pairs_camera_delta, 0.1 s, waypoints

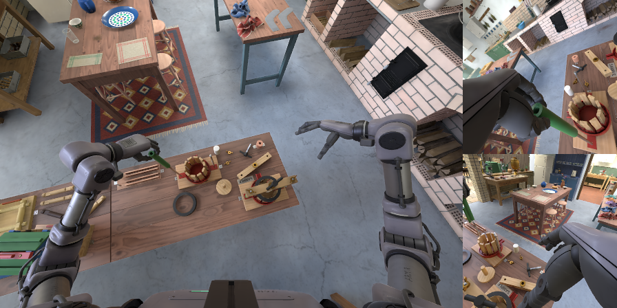R 292 -38 576, -42 55 72, -51 -80 31, 96, tips 15 -12 123, 26 105 124, 5 106 125, -16 106 122, -40 102 103. L -317 4 622, 2 32 95, -64 73 -23, 14, tips 16 -32 124, 22 -63 125, 5 -60 125, -12 -43 56, -28 -40 51. Base. Head 0 69. Camera 981, 0 -36 -93

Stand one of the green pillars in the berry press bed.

R: position x=+0 y=+0 z=+0 rotation rx=+0.2 ry=+0.3 rz=+0.1 thumb thumb_x=+0 thumb_y=+0 thumb_z=+0 | L: position x=+0 y=+4 z=+9 rotation rx=+0.0 ry=+0.0 rz=+0.1 grip=-13 thumb thumb_x=+6 thumb_y=-37 thumb_z=-19 index index_x=-2 index_y=+22 index_z=-9 middle middle_x=+0 middle_y=+20 middle_z=-11 ring ring_x=+0 ring_y=+1 ring_z=+0 little little_x=+0 little_y=+0 little_z=+0 | base forward=+0 left=+0 turn_left=+0.0 | head pan=+0.4 tilt=-0.1
